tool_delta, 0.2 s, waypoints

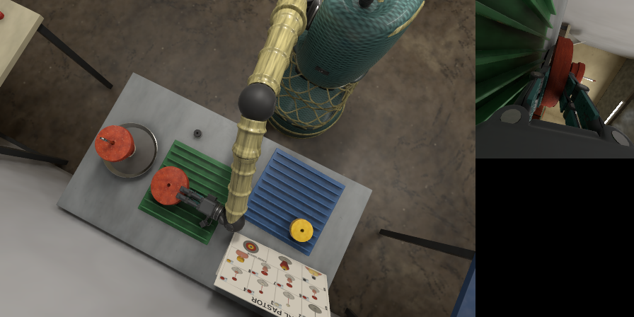R -228 1144 6, -88 15 45, -13 -99 7, 28. Base. Camera 1229, -1 99 13, 100 1 0

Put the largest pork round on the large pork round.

R492549507490503500472 B500500500
